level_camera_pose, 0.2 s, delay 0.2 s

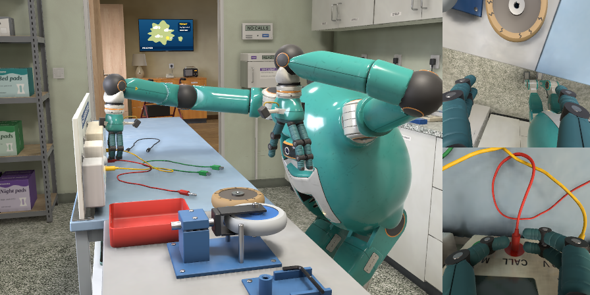R -347 336 1461, -6 100 -4, 37 -1 -93, 19, tips 0 -19 129, 12 17 130, -12 18 130. L 160 256 1118, 0 100 0, -42 0 91, 126, tips 0 75 145, 12 -74 147, -12 -74 147. Base. Camera 1260, 0 20 98, 100 1 0
R413584615494600496537499407019t500500500i500500500m500500500 L540564529500600500458500591126t500500500i500500500m500500500 B500500500

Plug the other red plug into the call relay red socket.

R429578612494600495565500424018i500499500m500499500
